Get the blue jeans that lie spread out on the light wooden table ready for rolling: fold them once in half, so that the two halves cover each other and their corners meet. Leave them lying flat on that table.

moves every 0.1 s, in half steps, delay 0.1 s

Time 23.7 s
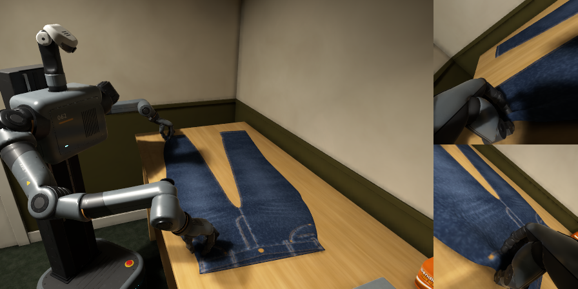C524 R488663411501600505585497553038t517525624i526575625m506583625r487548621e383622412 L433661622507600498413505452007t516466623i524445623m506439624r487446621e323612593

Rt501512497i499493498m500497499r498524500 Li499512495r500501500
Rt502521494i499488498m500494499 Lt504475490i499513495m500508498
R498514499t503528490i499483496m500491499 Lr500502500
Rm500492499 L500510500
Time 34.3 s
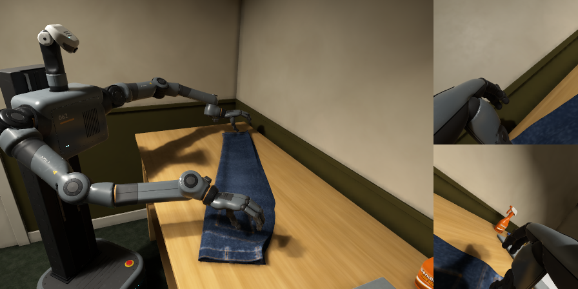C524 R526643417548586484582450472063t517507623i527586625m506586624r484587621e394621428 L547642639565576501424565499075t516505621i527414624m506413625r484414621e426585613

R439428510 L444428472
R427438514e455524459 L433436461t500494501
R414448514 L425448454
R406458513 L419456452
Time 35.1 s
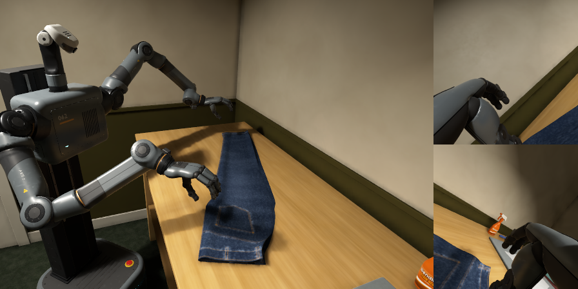C524 R491621423548586484582449472063t517507623i527586625m506586624r484587621e373633414 L515620622565576502424565500062t517493624i527414624m506413625r484414621e410540605

R475500506 L477500488
hold
hold
hold
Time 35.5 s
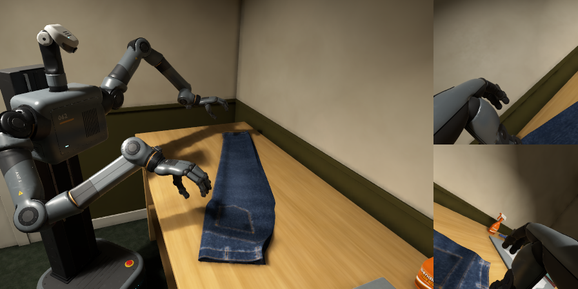C524 R486620424548586484582450472063t517507623i527586625m506586624r484587621e368635413 L511620620564576501424564500062t517493624i527414624m506413625r484414621e408535602

hold
R500500500
L500500500
hold
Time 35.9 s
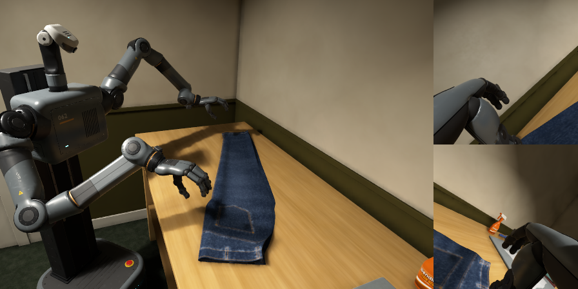C524 R486620424548586484582450472063t517507623i527586625m506586624r484587621e369635413 L511620620564576501424564500062t517493624i527414624m506413625r484414621e408535602

hold
hold
hold
hold
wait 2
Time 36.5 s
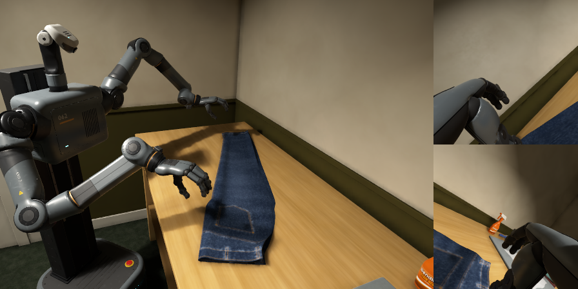C524 R486620424548586484582450472063t517507623i527586625m506586624r484587621e369635413 L511620620564576501424564500062t517493624i527414624m506413625r484414621e408535602

hold
hold
hold
hold
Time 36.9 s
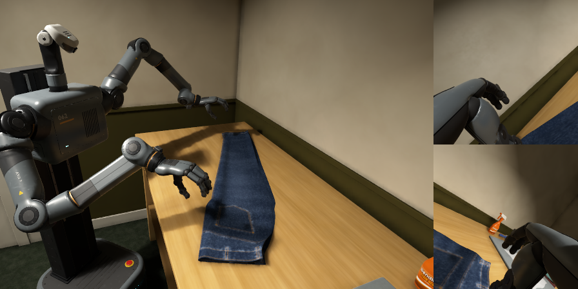C524 R486620424548586484582450472063t517507623i527586625m506586624r484587621e369635413 L511620620564576501424564500062t517493624i527414624m506413625r484414621e408535602

done
